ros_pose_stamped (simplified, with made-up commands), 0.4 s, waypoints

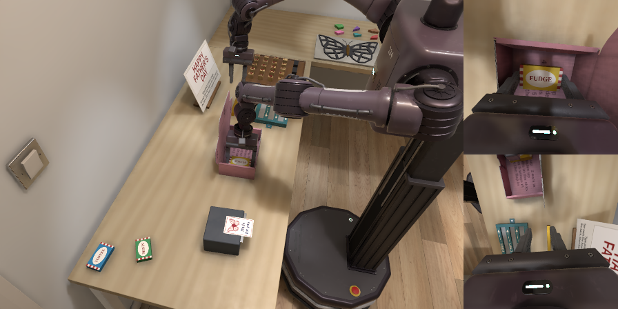R 564 -234 214, -3 18 -98, 100 -1 -3, 37. L 501 9 21, 0 21 -98, 100 2 0, 84. Base. Camera 394 814 939, 12 -67 -74, -98 -20 2
right_pose: {position: {x: 0.5639, y: -0.2343, z: 0.2144}, orientation: {x: -0.708, y: -0.701, z: -0.052, w: 0.075}}
right_gripper: {position: 0.0371}
left_pose: {position: {x: 0.5012, y: 0.0094, z: 0.0214}, orientation: {x: -0.696, y: -0.710, z: -0.075, w: 0.075}}
left_gripper: {position: 0.0839}
base: {forward: 0.0000, left: 0.0000, turn_left: 0.000}

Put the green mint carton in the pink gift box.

right_pose: {position: {x: 0.5639, y: -0.2344, z: 0.2142}, orientation: {x: -0.707, y: -0.701, z: -0.052, w: 0.075}}
left_pose: {position: {x: 0.5009, y: 0.0110, z: 0.0373}, orientation: {x: -0.698, y: -0.708, z: -0.072, w: 0.075}}
left_gripper: {position: 0.0983}
base: {forward: -0.0001, left: 0.0000, turn_left: 0.000}
